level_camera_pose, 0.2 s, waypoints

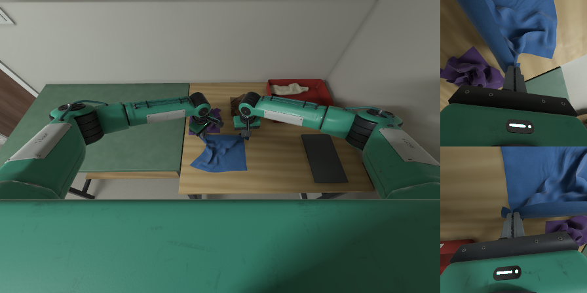R 116 700 468, 1 100 0, -100 1 -9, 3. L -81 701 463, -1 100 -1, -63 -1 -78, 3. Base. Head 0 60. Camera 815, 0 87 50, 100 0 0
R529675367501600500400501491003 L480675366499600499437499422003 B500500500 E500500

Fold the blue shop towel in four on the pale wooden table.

R529676368501600501400501491005 L480677367499600500437499422004
